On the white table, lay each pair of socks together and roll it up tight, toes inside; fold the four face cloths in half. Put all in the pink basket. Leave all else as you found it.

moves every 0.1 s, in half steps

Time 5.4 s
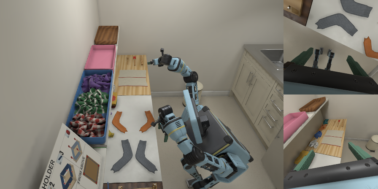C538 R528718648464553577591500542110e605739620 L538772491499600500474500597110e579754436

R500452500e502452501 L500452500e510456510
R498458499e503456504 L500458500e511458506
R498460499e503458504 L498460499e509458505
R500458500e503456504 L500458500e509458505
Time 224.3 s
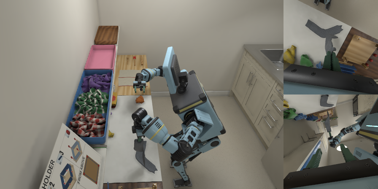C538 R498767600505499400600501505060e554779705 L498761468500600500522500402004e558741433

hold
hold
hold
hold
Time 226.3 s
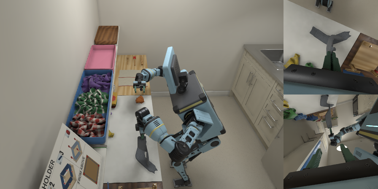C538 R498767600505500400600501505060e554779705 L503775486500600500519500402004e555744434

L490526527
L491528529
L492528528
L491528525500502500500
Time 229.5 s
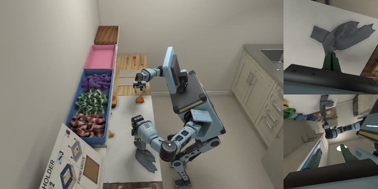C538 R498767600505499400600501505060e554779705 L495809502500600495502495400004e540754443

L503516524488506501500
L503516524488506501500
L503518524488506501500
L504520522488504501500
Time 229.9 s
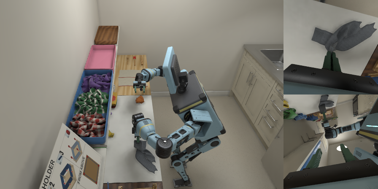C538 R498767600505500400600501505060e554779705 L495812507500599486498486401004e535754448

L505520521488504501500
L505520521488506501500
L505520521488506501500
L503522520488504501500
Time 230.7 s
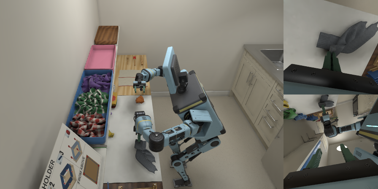C538 R498767600505500400600501505060e554779705 L497822516497595469492469405004e524757462

L502522517487504502500
L503522520487504502500
L504522518488504501500e481502540
L504518514490504502500
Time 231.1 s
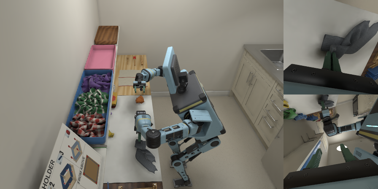C538 R498767600505500400600501505060e554779705 L497826520496592461489461408004e520758470

L502510510495502502500
L502506505
hold
L500500500
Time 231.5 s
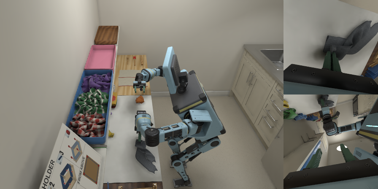C538 R498767600505499400600501505060e554779705 L498828522495591458489458410004e519759472

hold
hold
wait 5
L502496505498500499509
L502492510498500499527
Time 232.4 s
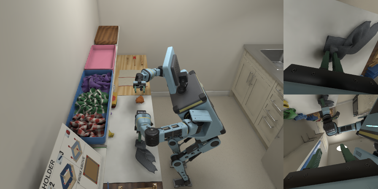C538 R498767600505500400600501505060e554779705 L498828522495590458488457410019e519758473

L502482513502500501500
L506472510504496500507
L506464506512490499500
L506464501519486499500
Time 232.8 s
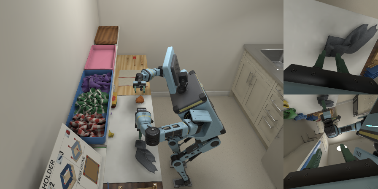C538 R498767600505499400600501505060e554779705 L499821524497593463493463407033e519756472

L507464495523482499500
L508466489523482499503
L509472482519482499500
L511480476516482500500
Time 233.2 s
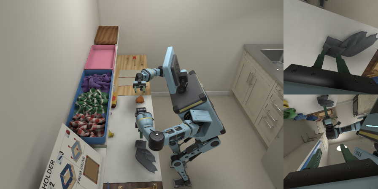C538 R498767600505499400600501505060e554779705 L501815521501598478505478403036e525755461

L513488471511482501500
L514492465508482502500
L515496463506482501500
L516498461506480501500
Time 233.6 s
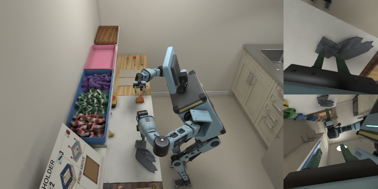C538 R498767600505499400600501505060e554779705 L504813514502599485519485403036e532755452

L516500461508480502500e539500457
L515498460508482502500e541500458
L515498460506482501500e543500457
L516498461506482501500
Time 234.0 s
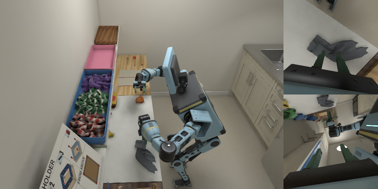C538 R498767600505499400600501505060e554779705 L508813505502600491533490406036e541756442

L516498461508482502500
L516500461508482502500
L514498462505480503500
L515500460506480501500
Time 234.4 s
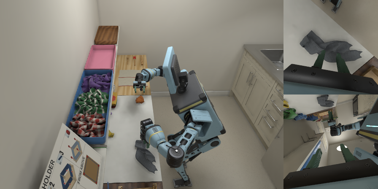C538 R498767600505499400600501505060e554779705 L511812496501600496546496412036e551757434

L516502461506482501500
L517506464506482501500
L516512466504482502500
L518516467500482500500
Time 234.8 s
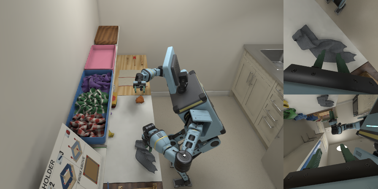C538 R498767600505499400600501505060e554779705 L515814488500600500558500419036e562759429

L518520467498480499500
L520524467500480500500
L520524467500482500500
L519522469500482500500
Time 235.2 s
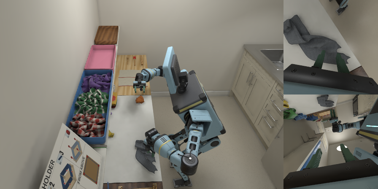C538 R498767600505499400600501505060e554779705 L519819481500600500569500428036e571761425

L515518476500486500500
L509514484500490500500
L504506493
hold
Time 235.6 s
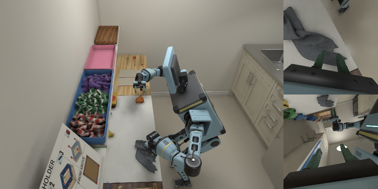C538 R498767600505499400600501505060e554779705 L521822478500600500574500432036e575762424

L500500500
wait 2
L502504501500504500500
L502510501500510500500
L503518504500514500500
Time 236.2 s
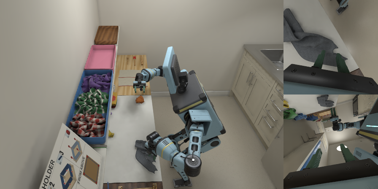C538 R498767600505499400600501505060e554779705 L521823479500600500570500429036e575763424

L503522504500518500500
L504524505500520500500
L504522505500518500500
L503518504500514500500
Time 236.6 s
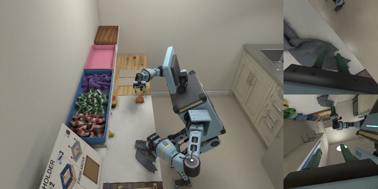C538 R498767600505500400600501505060e554779705 L522828479501600500560499420036e575764424

L502512501500510500500
hold
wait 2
L500502500
L500508500
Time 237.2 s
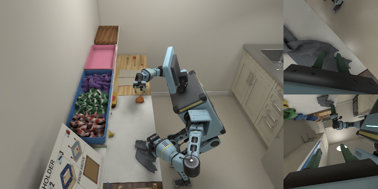C538 R498767600505499400600501505060e554779705 L522829480501600500557499418036e574764424

L500512500
L500512500
L500510500
L500510500
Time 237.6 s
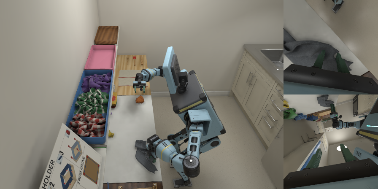C538 R498767600505499400600501505060e554779705 L522832480501600500558499418036e574765424

L500512500
L500512500
L500512500
L500500500500500500497
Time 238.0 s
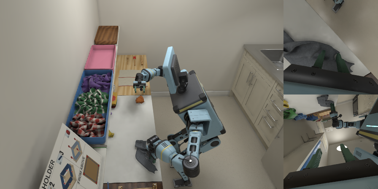C538 R498767600505499400600501505060e554779705 L522834480500600500558500418035e574765424

hold
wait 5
L500502500
hold
hold
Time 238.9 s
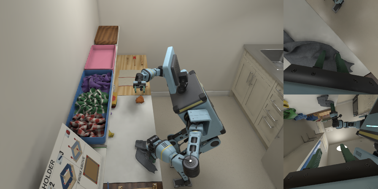C538 R498767600505499400600501505060e554779705 L522833480500600500558500418032e574765424

L500504500500502500497
hold
L503504499500500500497
hold
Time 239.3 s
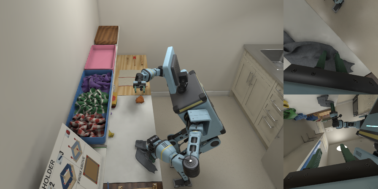C538 R498767600505499400600501505060e554779705 L522834480500600500557500418027e574766424

L501502498500500500497
L501504498
L501504498498500499497
hold
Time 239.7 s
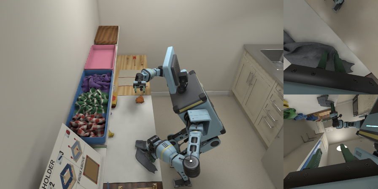C538 R498767600505499400600501505060e554779705 L522834480500600500557500418021e574766424

L500504500498500499497
hold
L501504498500500500497
hold
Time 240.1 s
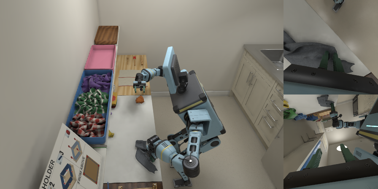C538 R498767600505499400600501505060e554779705 L522834480499600500557500418016e574766424

L501504498501500498497
hold
L501502498498500499497
L501504498
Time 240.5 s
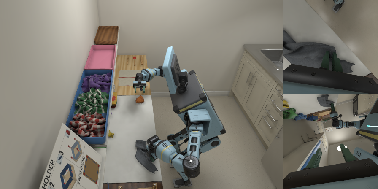C538 R498767600505499400600501505060e554779705 L522833480500600500557500418011e574766424

L500504500500500500497
hold
L501504498498500499497
hold
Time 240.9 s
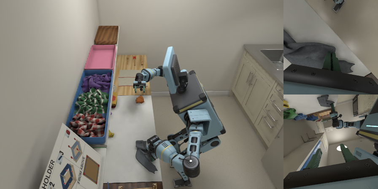C538 R498767600505499400600501505060e554779705 L522834480500600500557500418003e574766424

hold
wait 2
L501502498500500500507
hold
hold
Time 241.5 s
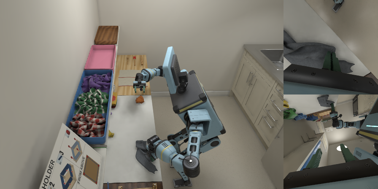C538 R498767600505499400600501505060e554779705 L522834480500600500557500418003e574766424

L500504500
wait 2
L500488500
L499476502
L496462503501500498500
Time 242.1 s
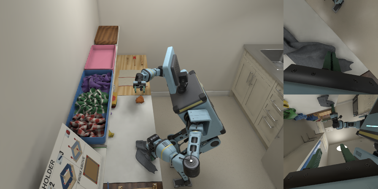C538 R498767600505499400600501505060e554779705 L522830480500600500557500418003e574765424

L494452503
L492446507
L493446510
L490448510
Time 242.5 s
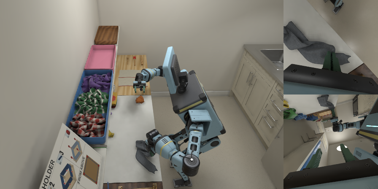C538 R498767600505499400600501505060e554779705 L520818481501600500557500418003e573763424

L488450514
L487450516
L487450516
L487448516e475478509
